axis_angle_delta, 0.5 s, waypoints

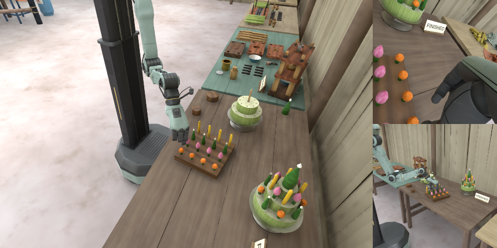R 530 -383 144, 0 0 -100, 70 -71 0, 21, tips 20 28 149, 20 83 150, 8 53 90, -14 48 80. Base. Camera 864 -994 847, -34 67 -66, 88 47 2

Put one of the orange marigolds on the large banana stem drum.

position: 0.0 0.0 -6.8; gripper: 1.6; thumb: 0.0 0.5 0.0; index: 0.0 -0.3 0.0; middle: 0.0 0.1 0.0; ring: 0.0 -0.1 0.0
base: 0.0 0.0 0.0
